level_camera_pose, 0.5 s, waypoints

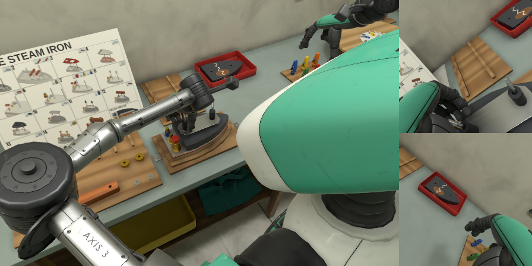R 322 413 652, 0 100 1, -45 -1 89, 96, tips 15 -12 123, 24 106 124, 6 106 125, -10 40 66, -21 40 59. L -49 550 531, -1 100 1, 46 2 -89, 35, tips 15 -22 125, 21 -72 126, 4 -72 126, -13 -71 122, -27 -73 110. Base. Camera 655, -1 75 67, 100 2 0
R580603413500600501455499589096t500500500i500500500m500500500r500500500l500500500 L488637383499600501546502411035t500500500i500500500m500500500r500500500l500500500 B500500500

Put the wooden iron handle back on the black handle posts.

Rt501499500 L488629383499600501546502411035r500499500l500499500
